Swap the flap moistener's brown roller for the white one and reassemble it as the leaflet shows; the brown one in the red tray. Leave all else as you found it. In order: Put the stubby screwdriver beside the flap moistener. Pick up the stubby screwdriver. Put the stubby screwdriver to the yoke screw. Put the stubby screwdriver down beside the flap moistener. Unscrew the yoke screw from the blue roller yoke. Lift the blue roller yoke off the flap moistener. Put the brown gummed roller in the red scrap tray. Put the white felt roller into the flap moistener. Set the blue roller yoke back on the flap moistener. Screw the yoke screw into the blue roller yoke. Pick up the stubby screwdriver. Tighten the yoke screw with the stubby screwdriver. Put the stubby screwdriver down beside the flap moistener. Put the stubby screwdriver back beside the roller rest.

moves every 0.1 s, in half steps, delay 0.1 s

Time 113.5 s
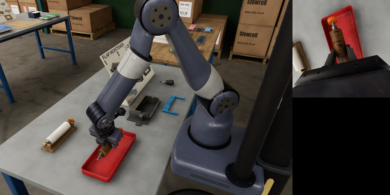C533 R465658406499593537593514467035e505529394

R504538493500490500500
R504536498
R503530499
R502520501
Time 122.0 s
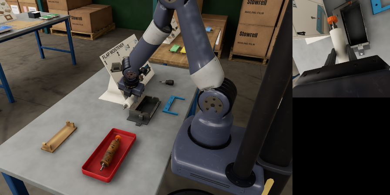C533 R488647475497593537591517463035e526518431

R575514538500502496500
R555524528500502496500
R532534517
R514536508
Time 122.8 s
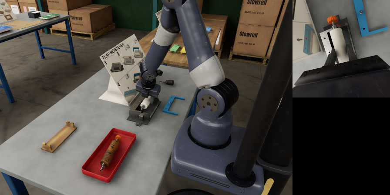C533 R503656483501593537592514463035e525522440

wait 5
R500500500
hold
R500500500
hold
hold
R502508501507500497500
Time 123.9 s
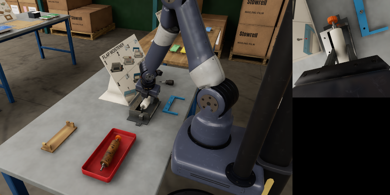C533 R503656483501593537592514463035e525522440

R502516501514498497500
R500520500511498497500
R500518500505498499500
R499512497
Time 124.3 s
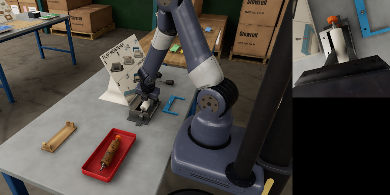C533 R503660483503590543593514465035e520525442

R500506493
R501506494495502501500
R501510498488500505500
R502512501490500506500
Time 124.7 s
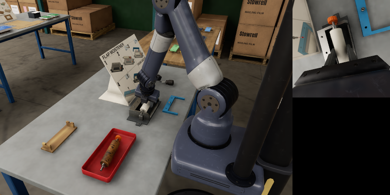C533 R503662482502592540592514464035e520526444

R501508503493500503500
hold
hold
hold
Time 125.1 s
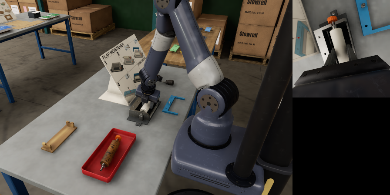C533 R503663482500593536592514463035e520527445

R500502500500498500511
hold
hold
hold
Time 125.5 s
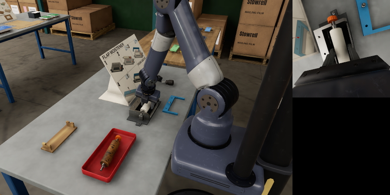C533 R503664482500593536592514464046e520527445

hold
hold
R502492497
R501482494
R501470487
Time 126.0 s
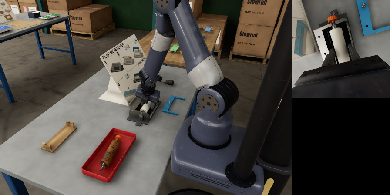C533 R503662482500593536592514464046e521526444

R503460483
R512458479496502500500
R526462476491500499500
R554474479484500500500
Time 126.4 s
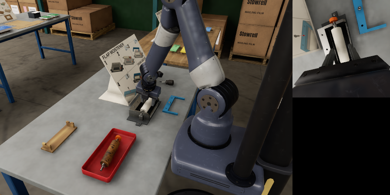C533 R505653477500594533592513464046e529519437

R579490484479500499500
R590508502479498499500
R587520522479498499494
R573528546478498498500
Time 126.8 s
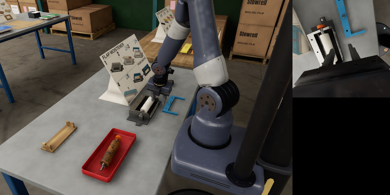C533 R523654478500598519592508462043e539517441

R556530566478498498500
R538530574479498499500
R524526570482498499500
R513520557487498499500
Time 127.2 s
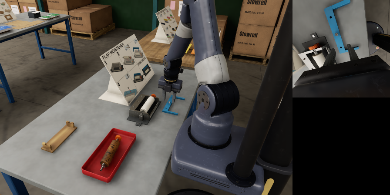C533 R532660491500600506593502462040e544524457

R507514539491498499500
R502506520
hold
hold
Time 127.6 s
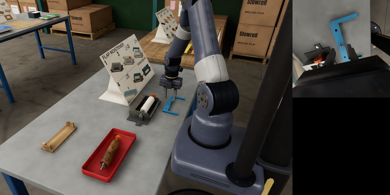C533 R533662498500600500593500463040e544528462

R501500498
hold
hold
hold
R501520498
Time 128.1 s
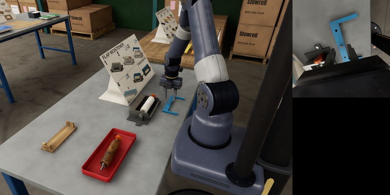C533 R533662498500600500593500463040e544528461

R499540497
R498542499500502500500
R500528500
R501514498
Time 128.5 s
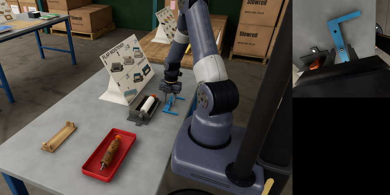C533 R533670498500600500593500462040e542533467

hold
R500498500
R500498500500500500460
hold
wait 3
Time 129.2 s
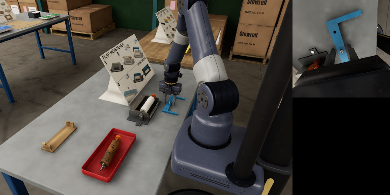C533 R533671498500600500593500462040e542533467

hold
hold
hold
hold
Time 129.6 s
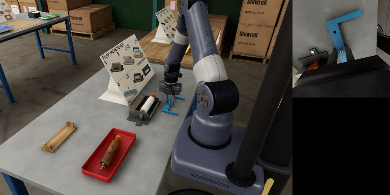C533 R533671498500600500593500462026e542533467

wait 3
R500484500
R500468496
R503458476
R505454456
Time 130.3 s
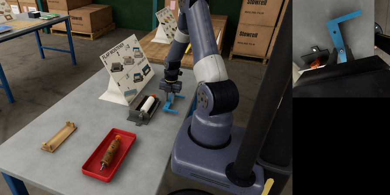C533 R533665496500600500593500462026e543529463

R503456432
R498460413
R487466408
R474468415
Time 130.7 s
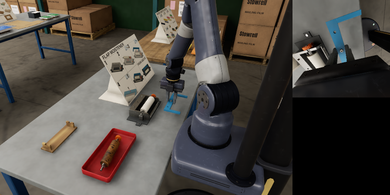C533 R532657479500600500593500462026e544519448

R457470440
R442472465
R423474496
R410476523
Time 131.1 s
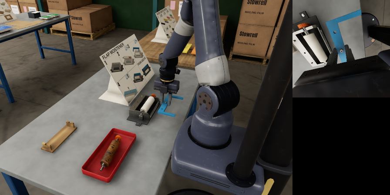C533 R520651471501600500593499462026e540516439

R412484543
R417492553502500501500
R431504550
R449514539
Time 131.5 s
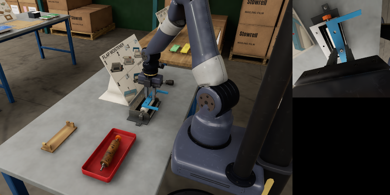C533 R503649481501600500593499462026e532520443

R471524525
R488528512
R498518503
R500506500
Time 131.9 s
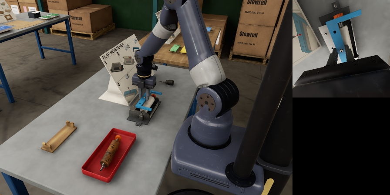C533 R498654484500600501593500462026e528524448

hold
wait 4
R482500508
R462502513
R461506512500498500500
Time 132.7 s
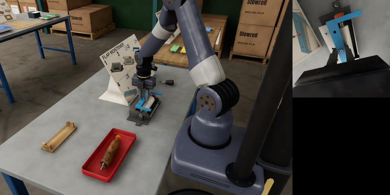C533 R496655485500600501593500462026e525526449

R471508510
R485510505
R496510502
R502510501
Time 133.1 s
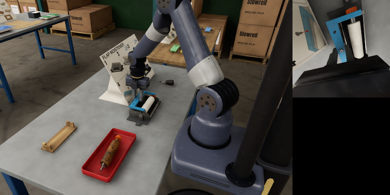C533 R490657487500600501593500463026e522529451

R503510502
R502508501
R500508500
hold
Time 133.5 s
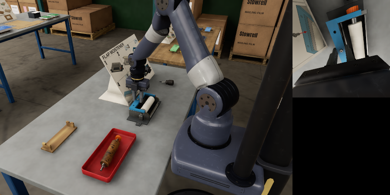C533 R490659488500600501593500463026e521530452

hold
R503502499500500500510
R503502499500500500506
hold
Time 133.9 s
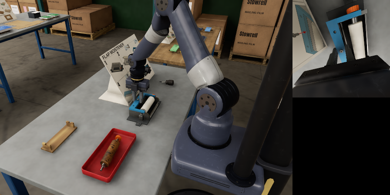C533 R491660488501600500593500463035e521530452

hold
hold
hold
R500492500
R500486500
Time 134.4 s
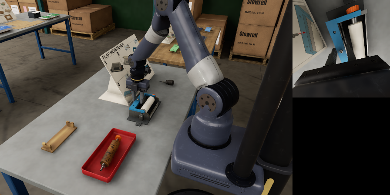C533 R490659488501600501593500463032e521530452

R501484498
R501486498
hold
hold
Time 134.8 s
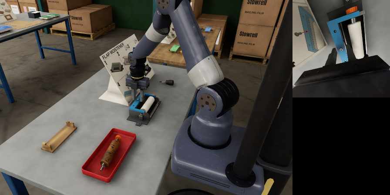C533 R490657487500600501593500463032e522529450

R501498498
hold
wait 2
R502500501500500500468
hold
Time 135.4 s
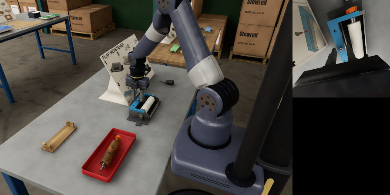C533 R490657487501600501593500463032e522528450

hold
hold
hold
hold
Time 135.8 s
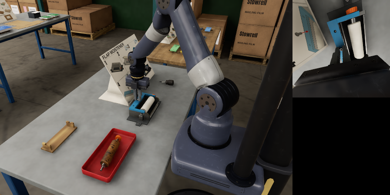C533 R490657487501600501593500463010e522529450

R501498498500524500500
R501498498502568501500
R501498498502600501500
R501498498501608503500
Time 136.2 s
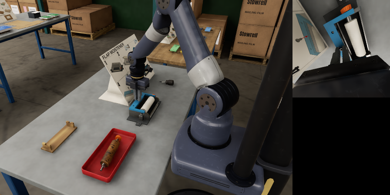C533 R490657487501600501576500435010e522528450

R501498498501610503500
R501498498501610503500
R501498498499610502500
R501498498499612502500
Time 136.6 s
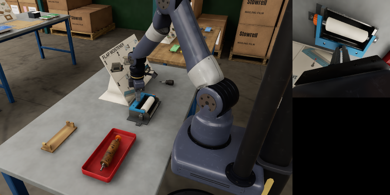C533 R490657488500600501493501400010e522528450

R501498498500610500500
R501498498502610501500
R501498498501610503500
R501498498501610503500
